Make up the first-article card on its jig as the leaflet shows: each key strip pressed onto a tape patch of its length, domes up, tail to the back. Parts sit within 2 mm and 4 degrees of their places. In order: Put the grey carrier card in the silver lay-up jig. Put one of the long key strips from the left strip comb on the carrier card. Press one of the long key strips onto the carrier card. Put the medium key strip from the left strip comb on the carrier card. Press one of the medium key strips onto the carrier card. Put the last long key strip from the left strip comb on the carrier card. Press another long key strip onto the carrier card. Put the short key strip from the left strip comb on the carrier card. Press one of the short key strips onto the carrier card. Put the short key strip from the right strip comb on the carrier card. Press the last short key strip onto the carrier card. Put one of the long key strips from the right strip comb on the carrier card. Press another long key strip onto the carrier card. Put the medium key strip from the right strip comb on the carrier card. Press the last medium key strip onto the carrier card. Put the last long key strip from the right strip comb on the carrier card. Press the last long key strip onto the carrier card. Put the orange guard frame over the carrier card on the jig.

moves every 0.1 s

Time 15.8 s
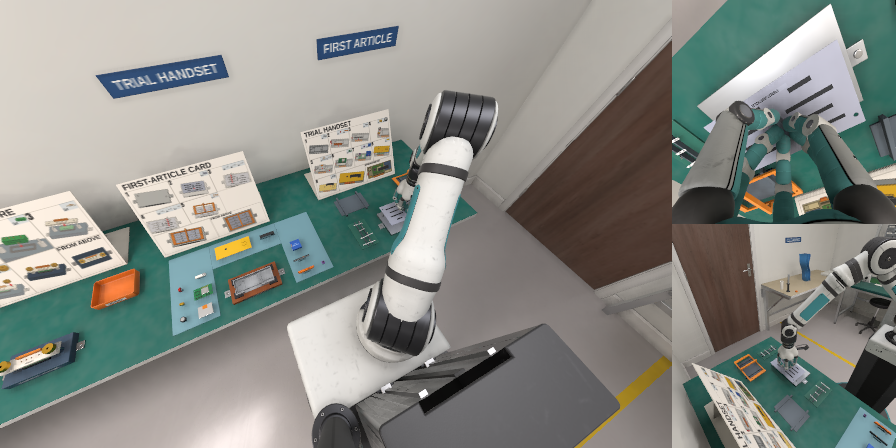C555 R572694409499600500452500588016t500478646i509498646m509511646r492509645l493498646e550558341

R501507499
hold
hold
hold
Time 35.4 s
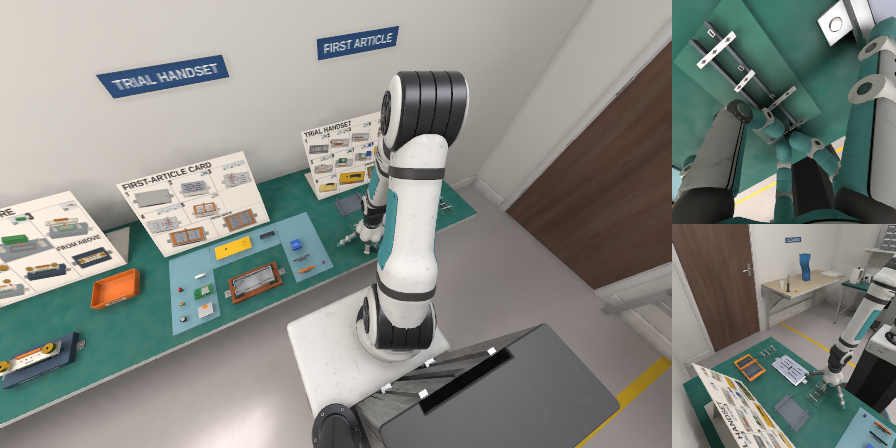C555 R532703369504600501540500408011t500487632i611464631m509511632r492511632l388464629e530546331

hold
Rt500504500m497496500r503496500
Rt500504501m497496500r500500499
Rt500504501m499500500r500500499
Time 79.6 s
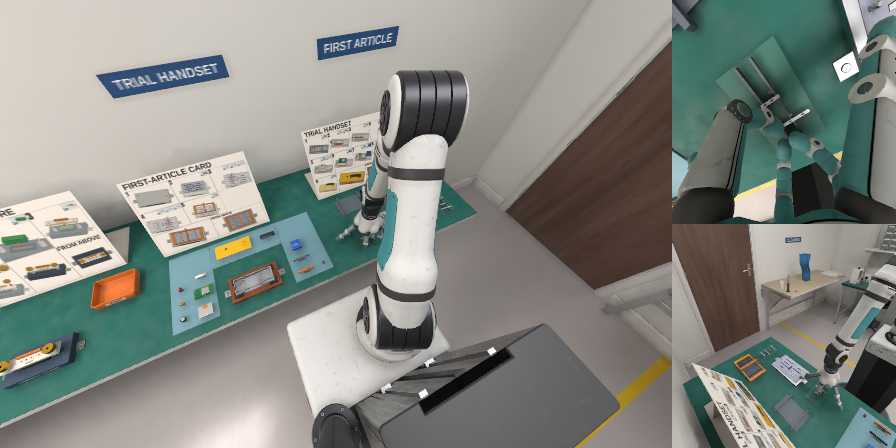C555 R529700377501600504548503413012t500486633i611464631m508511633r492511633l392465633e529546331

R500509499
R500505500
hold
hold
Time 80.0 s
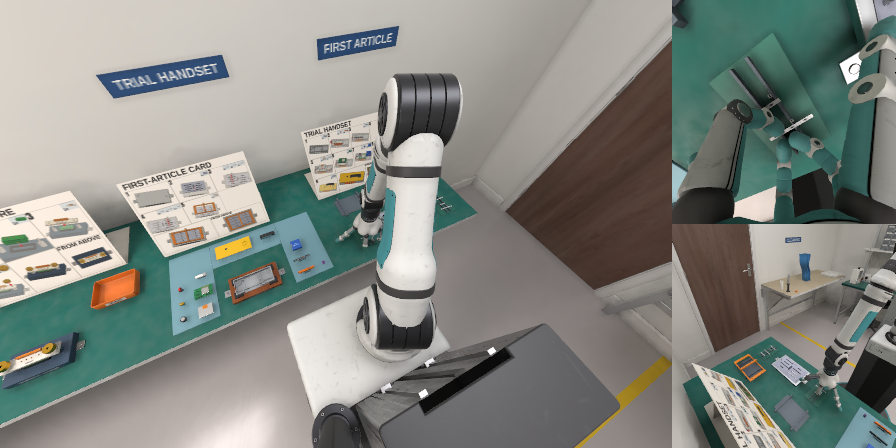C555 R529703377501600504548503413011t500486633i611464631m508511633r492511632l391465633e529547333

Rt500502500m499498500r501499500
Rt500505500m497496500r503496500
Rt500505500
Rt500505500m496496499r503496500
R501500499t500505500m495495501r503496501
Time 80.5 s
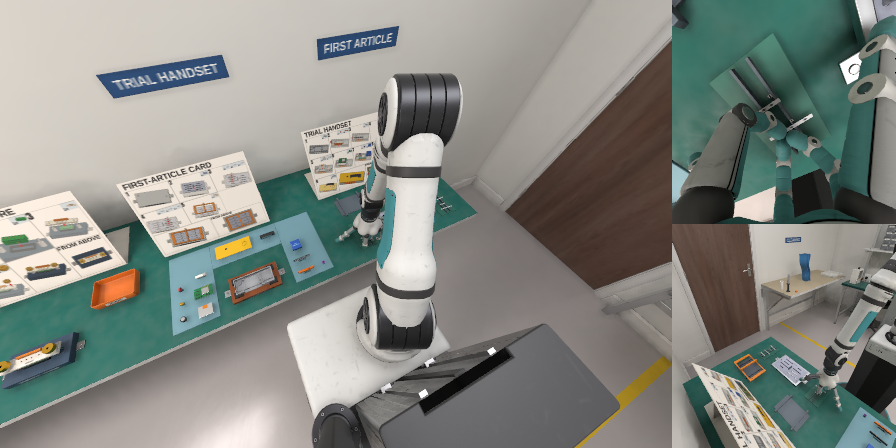C555 R529703377501600504548503413003t500491633i611464631m507508634r494508633l391465633e529547333

Rt500501500m498499499r501500500
Rt500501499i500500499m497498498r502499499l497499497
Rt500502498i499501501r503499498l498499498
Ri499501501l499500499
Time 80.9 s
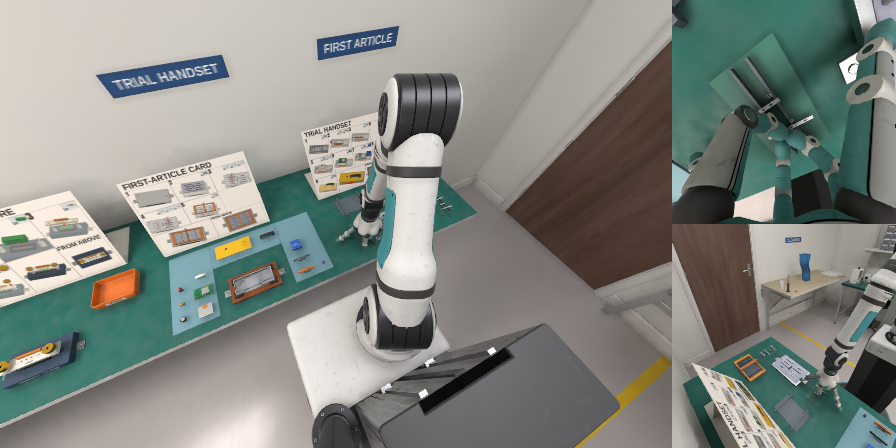C555 R529703377501600504549503413000t500493632i609464633m506506634r494506633l391465633e529547333

Rm497498498
Ri501500499l499500499
hold
R500497499i501499499
R500493499
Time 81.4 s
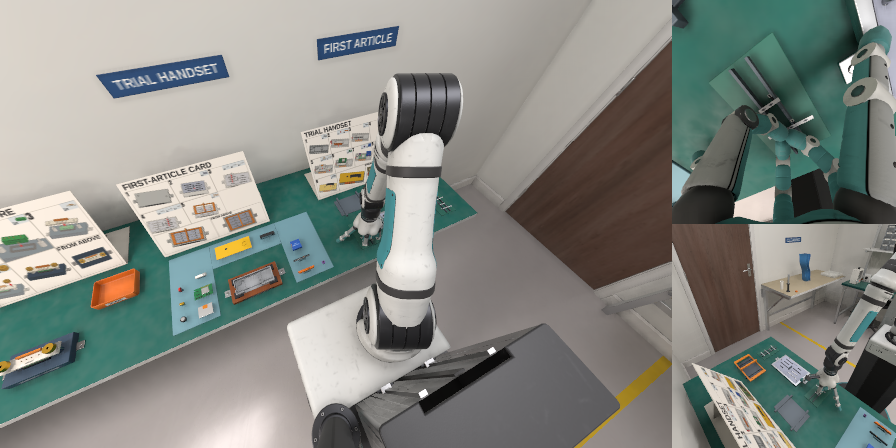C555 R529703377501600504548503413000t500494632i607466635m506506634r494506633l394466635e529547332

R501490499
R501489499
hold
R500497499
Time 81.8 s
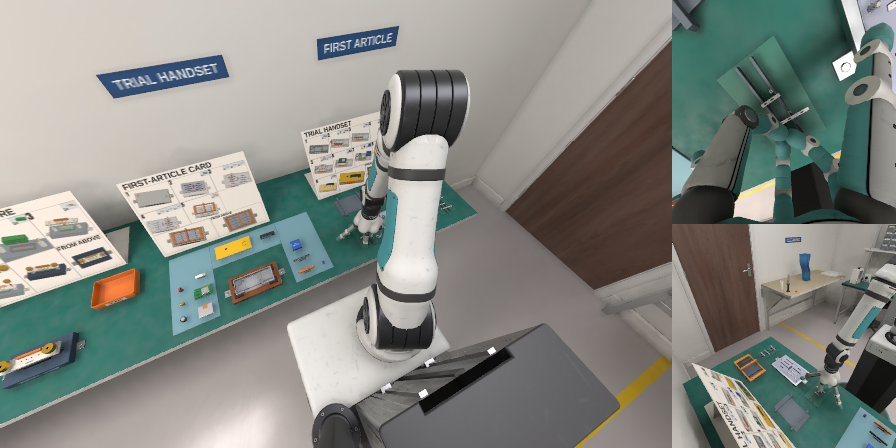C555 R529699377501600504548503413000t500494632i608465634m506506634r494506633l394466635e529545330

Ri501500499
hold
Rl496498497
Rt500499500i504499497m498500498r502500499
Rt500495500i506498494m500503498r500503499
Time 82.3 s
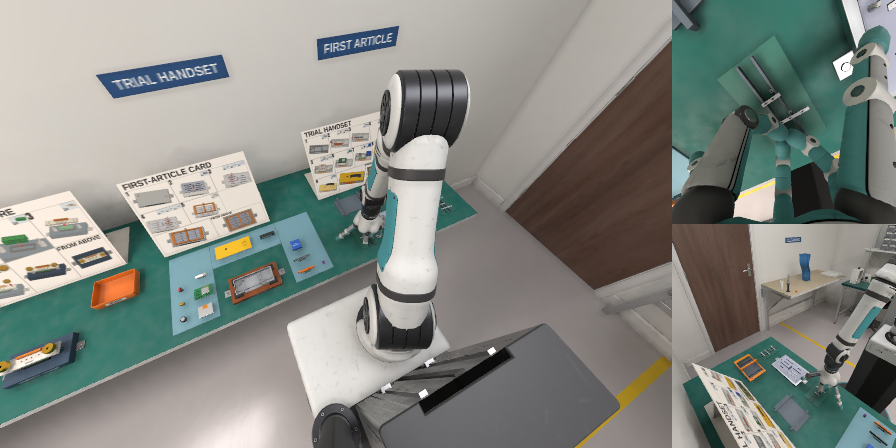C555 R529699377501600504548503413000t500493632i607465635m506506634r494506633l392465634e529545329

Rt500493500i506498494m502505499r498505500l495499496
Rt500494500
Rl497499497
hold
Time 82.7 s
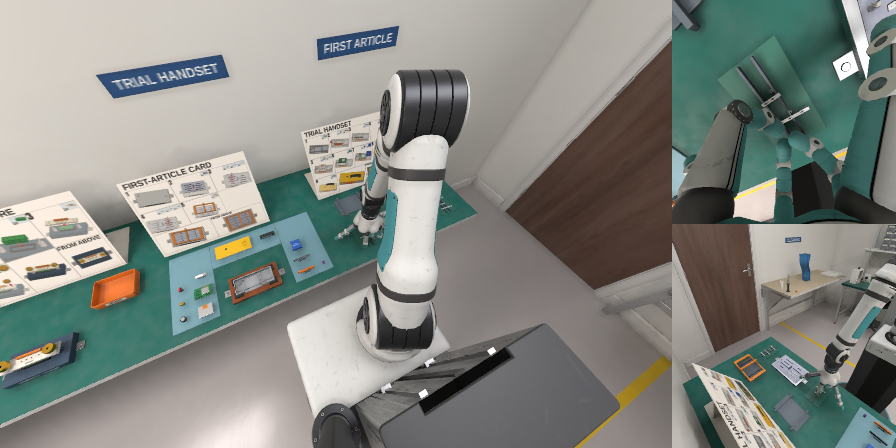C555 R529699377501600504548503413010t500487632i612464630m508510633r492510633l388464630e529545329

hold
R500503501500503500500
R499506502500505499500l497499497
R499508501500504499500
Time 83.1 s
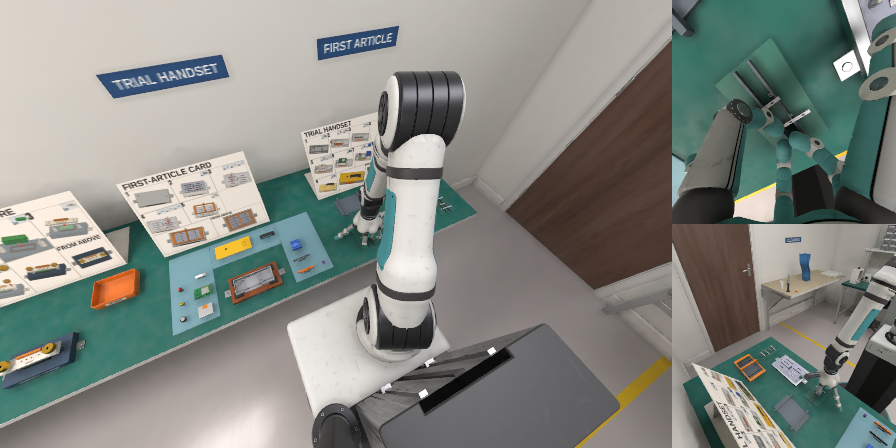C555 R529701378502600504544502410011t500486632i613463629m508511633r492511633l389464631e529546331

R500507500
R501505500
R501503499
R500501499
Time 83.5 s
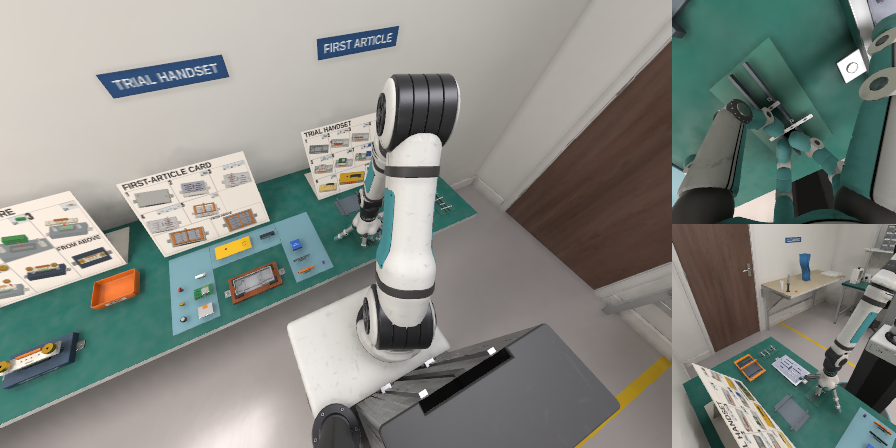C555 R529703378502600504544502410011t500486632i613463629m508511633r492511632l388464630e529548333

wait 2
Rt500502500m498498499r501499500l499500499
Rt500505500m496496499r502496500
hold
Rt500505500m497496500r503496500
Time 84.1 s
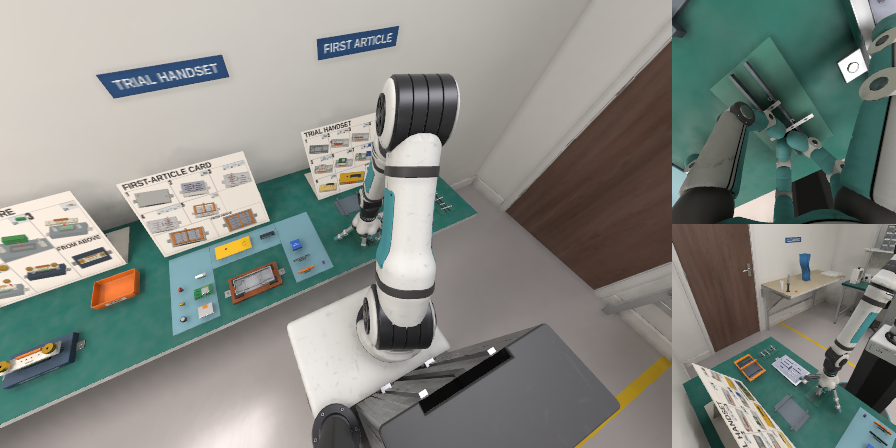C555 R528703378502600504544502410005t500490632i613463629m507508633r493508632l389464631e528548333

Rt500505500m496496501r503497500
Rt500499500m499500499
Rt500502499i498500502m498498498r502499499l499500499
Ri498501503l501500500
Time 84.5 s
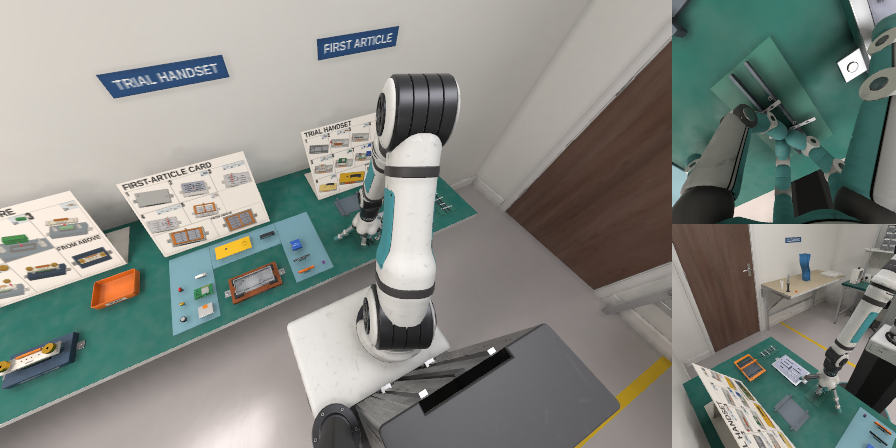C555 R528703378502600504544502410002t500492633i612463629m506506633r494506633l389464631e528548333

Ri497501503m497498498r502499499
Ri495502504l501500500
Ri498501502
hold
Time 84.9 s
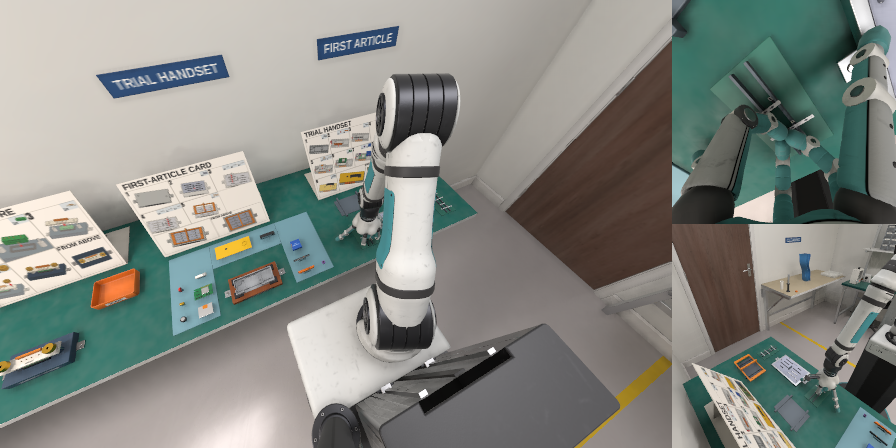C555 R528703378502600504544502410001t500493633i606466636m506506633r493506633l395466636e528548333

Ri503499497
hold
R501497500
R501493500i498501502
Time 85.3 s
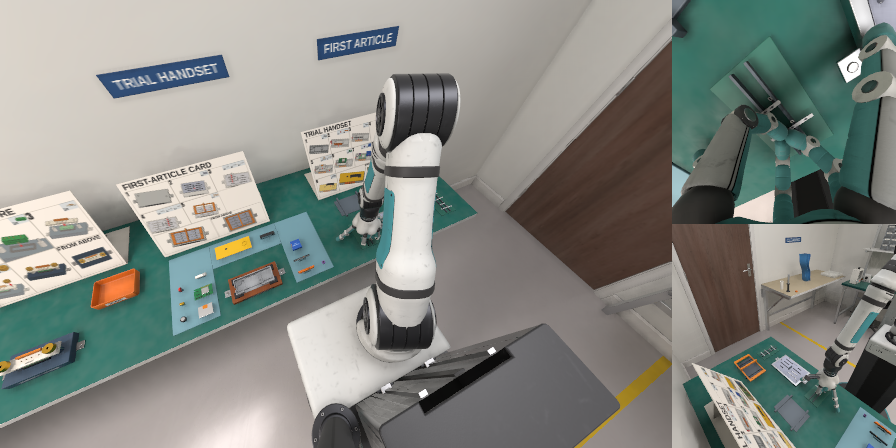C555 R529703378502600504544502410001t500493633i608465633m506506633r493506633l396466637e528547333

R501490499
R500490498
R500493499i499500500
Ri502499498
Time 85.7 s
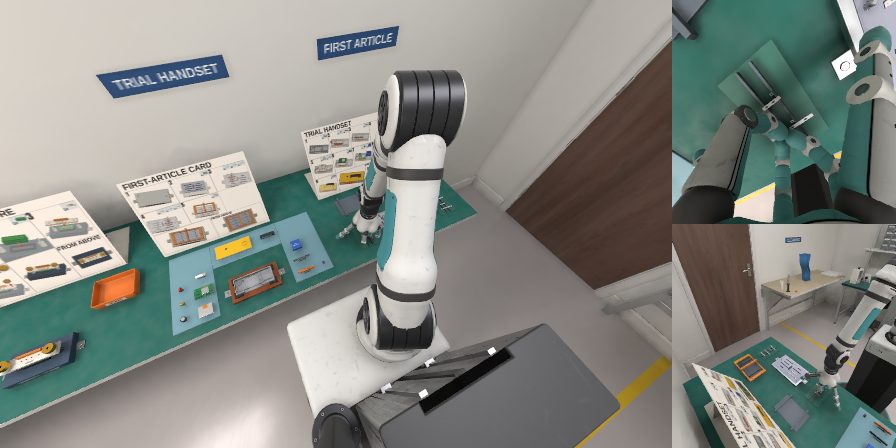C555 R528699378502600504544502410001t500493633i606466635m506506633r494506633l396466637e529545330

Ri501499499
Ri499500500
R501499499
R503495500
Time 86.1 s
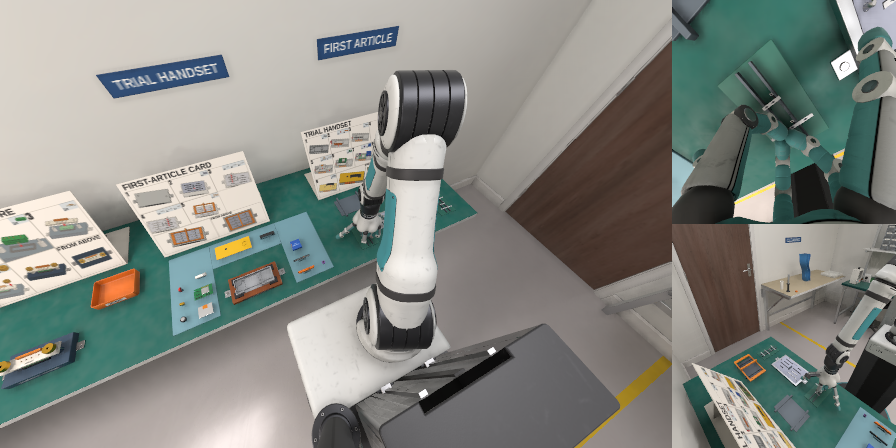C555 R529699378502600504544502410001t500493633i605466635m506506633r494506633l396466637e529545330

R507492502
R518494508500501500500
R530497514499502499500
R538499519499502499500
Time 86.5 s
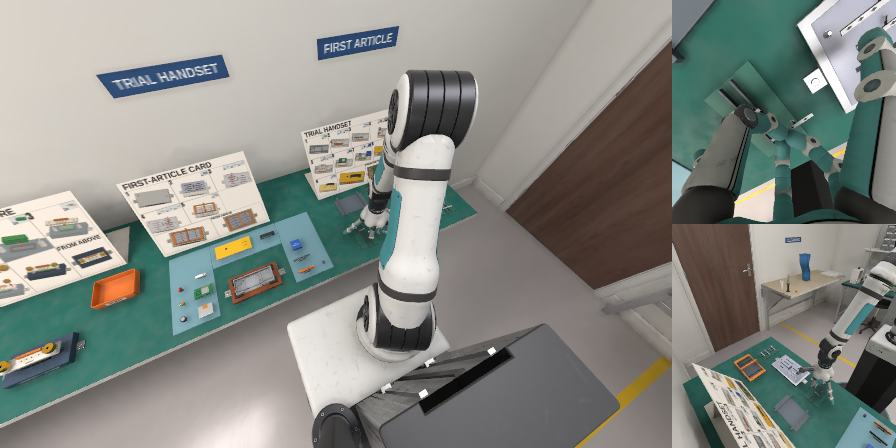C555 R538697383503600503542501409001t500493633i605466635m506506633r494506633l396466637e532545330

R542500521499502499500
R544500522499502499500
R543500521499502498500
R539501518499502498500
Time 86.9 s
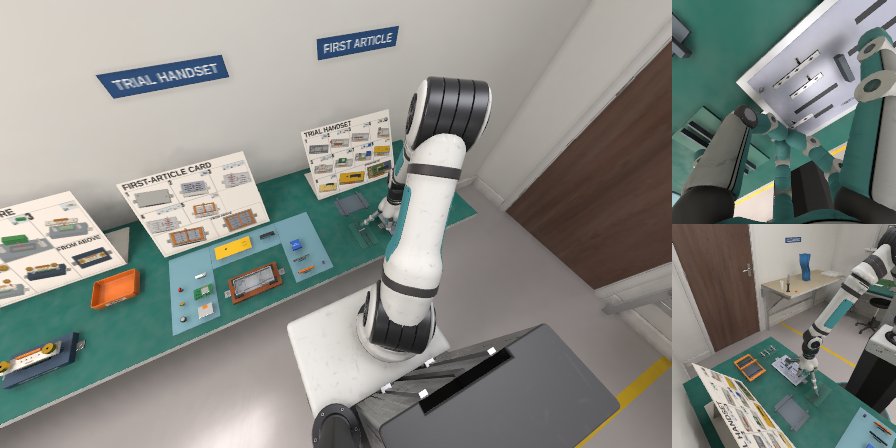C555 R556697392504600501539499408001t500493633i605466635m506506633r494506633l396466637e541550335

R532504515
R519508509500501499500
R507509503
R501506500
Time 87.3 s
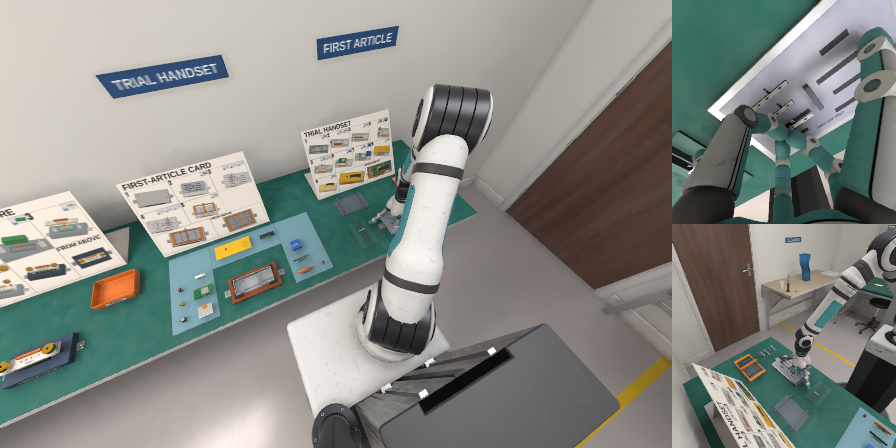C555 R563701396505600500538498408001t500493633i605466635m506506633r494506633l396466637e545554339

hold
hold
hold
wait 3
R499498499
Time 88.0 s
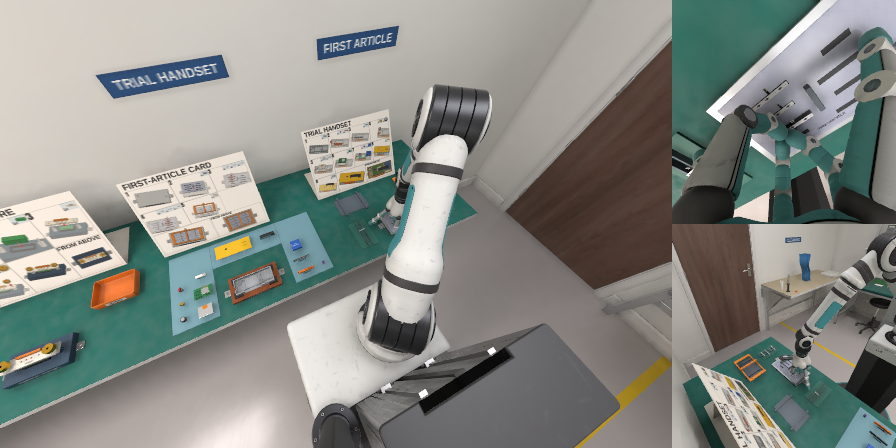C555 R563701396505600500538498408001t500493633i605466635m506506633r494506633l396466637e545555339

hold
R500499499
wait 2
R500501499
R500503499
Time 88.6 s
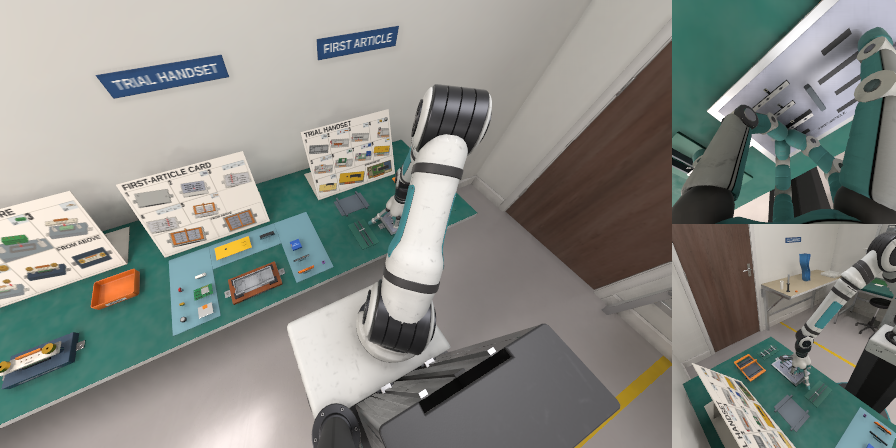C555 R563701396505600500538498408001t500493633i605466635m506506633r494506633l396466637e545555339

R501503499500501500500
R501502499
hold
Rm498499499l496499497
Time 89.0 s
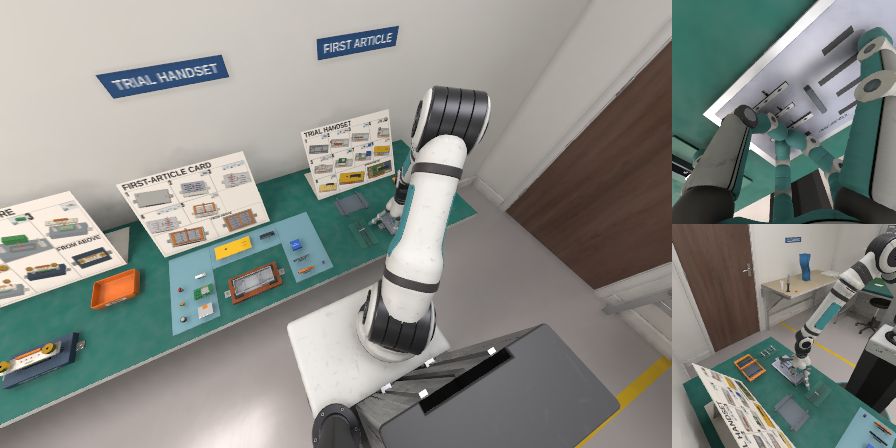C555 R563702396505600500538498407000t500493633i605466635m506506633r494506633l396466637e545555340

Rt500501500m499500500r501500500l499500499
Rt500499500m500501500r500501500l500500501
R500500499r499501500
Rt500498500m501501500
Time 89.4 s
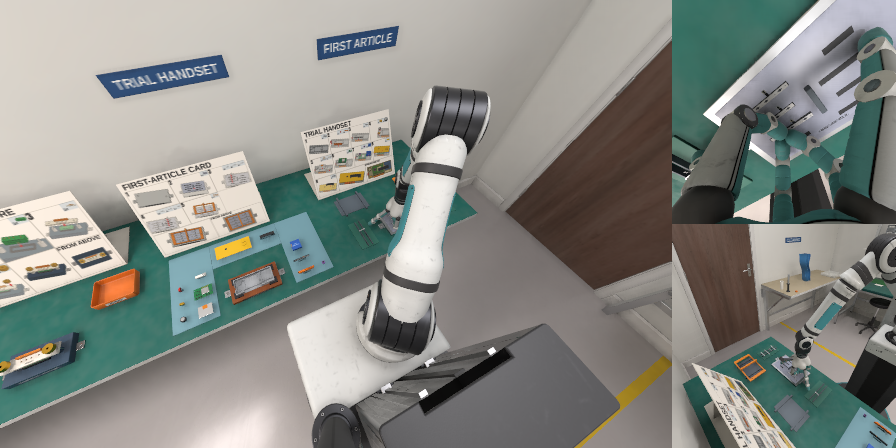C555 R563702396505600500538498407002t500492633i605466635m507506633r493507633l395466636e545555340

Rt500498500m501502500r499502500
Rt500496500m502503500r498503500
Rt500493500i503499498m502505500r497505500l496499497
Rt500493500i505498496r498506500l494498495
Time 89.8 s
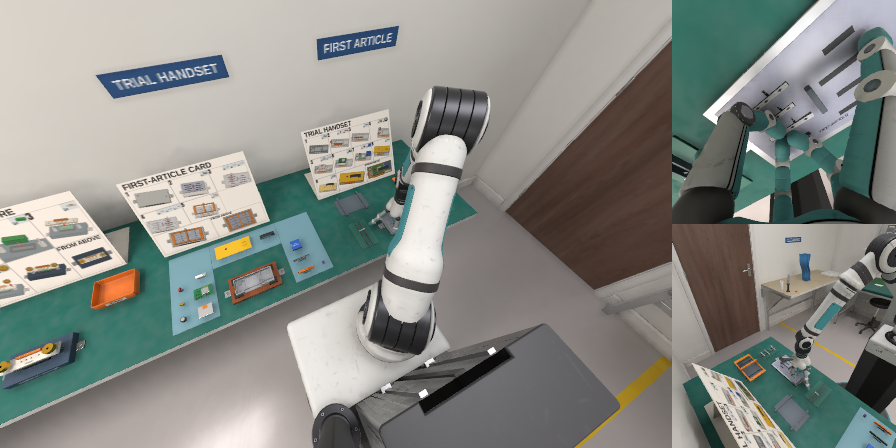C555 R563703396505600500538498407008t500489632i606466635m508509633r491509632l396466637e545555340

Rt500494500i505498496l492497493
R500499499i505499496m500501500r500502501l496498496
R500498499t500499501i504499497r501500501l495498495
R500497499t500501500i501500499m498499499r501500500l497499497
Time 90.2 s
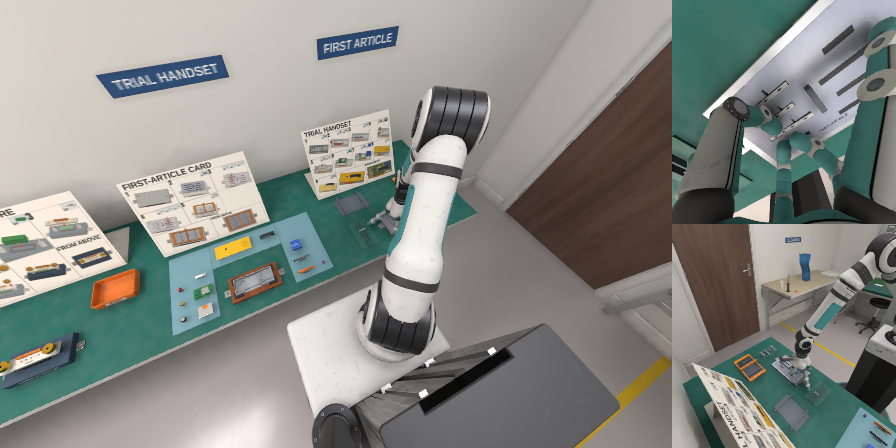C555 R563702396505600500538498407015t500483632i612464630m509511633r491513633l392464633e545555340

R500497499i497501503l498500498
R500497499i495501504m499499499r500499499l499500499
R500497499t500501500i502499499m500501500r500499500l496499496
Ri502499498m500500499r500499500l495498496
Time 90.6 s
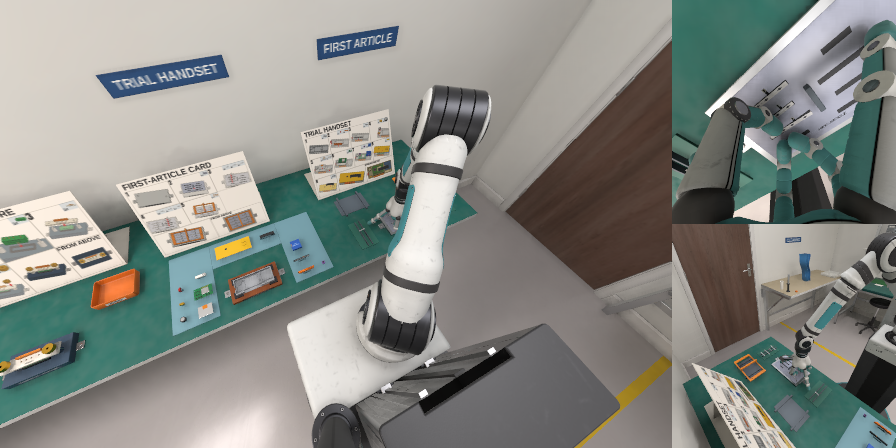C555 R563702396505600500538498407013t500485632i609464632m507510632r491512632l392465634e545555340

Ri501500500l497499497
Ri497501503m500499500l499500499
Rt500501499i495502504m500499500r501499499l502501502
R502499500499500500500t500502499i496502504m499499500l506502505
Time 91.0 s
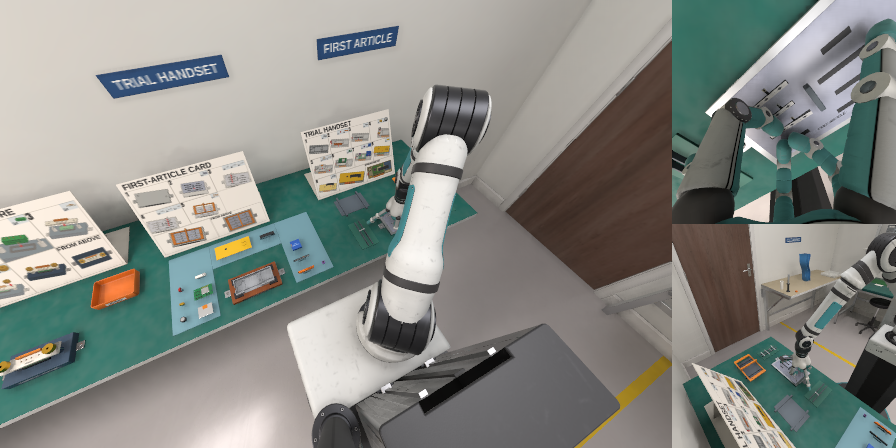C555 R563701396505600500538498407012t500485632i609465633m508510632r492512632l390464632e545555339

R504500501498500501500t500501501i504499496m501501501r500500501l497499497
R504501501498500501500t500500501r500500501
R503502501
R501502499499500500500i502499498
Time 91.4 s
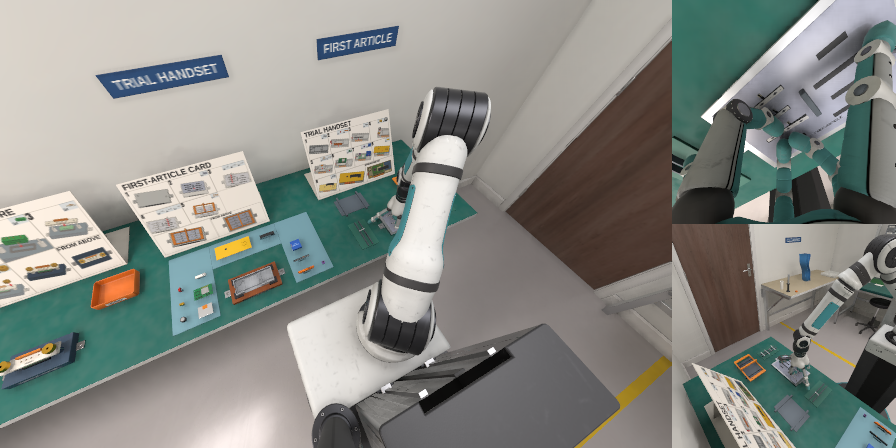C555 R564702396505600498538496407012t500486633i609465633m508511632r492511633l388464630e546556341

R500501499
R500500499
Rt500501500i504499496m499499500r501499500
R500500499t500504501m497496500r503496500
hold
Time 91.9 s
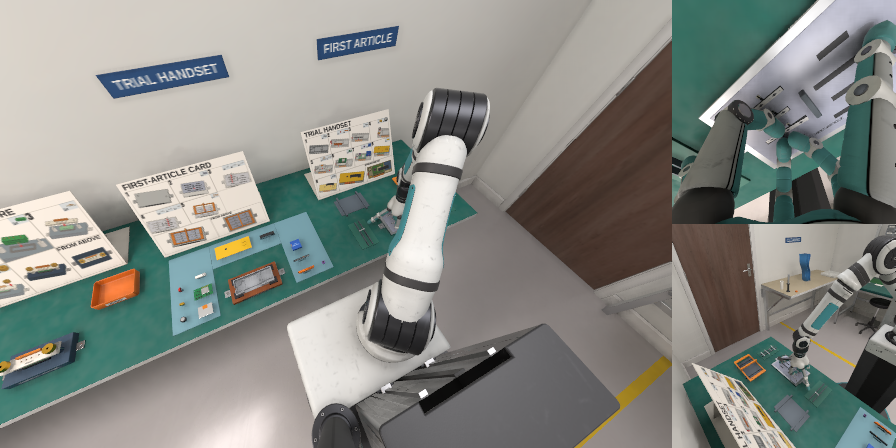C555 R564703396505600497538496407007t500489632i609465633m507509633r493509633l387463629e546557341

Rt500504501m497496500r503496500
Rt500505500m496496500r503496500
Rt500505500m495495501r504496501
Rt500501499m498499498r502499498
